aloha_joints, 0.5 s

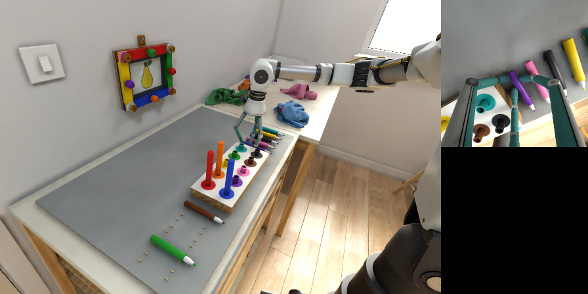R joints 38 62 -44 92 -113 87 -9, 487 -375 25, 0 0 -100, -86 -51 0, 27, tips 0 -20 200, 16 9 200, -18 10 200. Torso joints 368. Base. Camera 234 390 529, 37 -75 -56, -86 -50 9
[0.662, 1.078, -0.760, 1.609, -1.975, 1.526, -0.161, 0.15, 0.000, -0.020, 0.200, 0.016, 0.009, 0.200, -0.018, 0.010, 0.200, 0.368, 0.000, 0.000, 0.000]

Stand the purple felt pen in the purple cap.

[0.657, 1.074, -0.763, 1.605, -1.980, 1.518, -0.162, 0.04, 0.000, -0.013, 0.198, 0.009, 0.006, 0.197, -0.011, 0.006, 0.198, 0.368, 0.000, 0.000, 0.000]
